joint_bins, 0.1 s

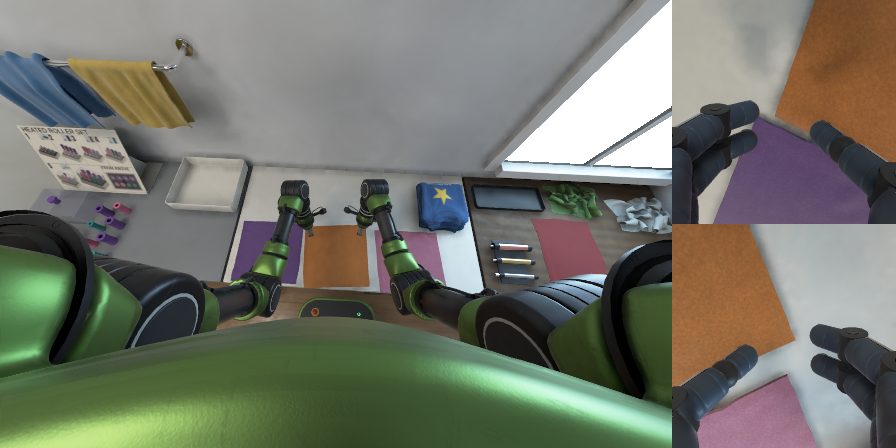R joints -15 9 81 16 -113 31, 491 -89 856, 22 0 -97, 95 -23 22, 37, tips 0 -27 145, 12 26 147, -12 26 146. L joints -9 5 86 17 -114 29, 476 138 855, 22 0 -98, -92 -32 -21, 36, tips 0 27 146, 12 -26 146, -12 -26 146. Torso joints 748. Base. Head 3 66. Camera 93 3 1730, 41 2 -91, 5 -100 0

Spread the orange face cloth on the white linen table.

129 132 119 129 128 127 74 128 128 128 128 128 128 128 128 128 129 132 119 130 128 129 73 128 128 128 128 128 128 128 128 128 128 128 128 128 128 128
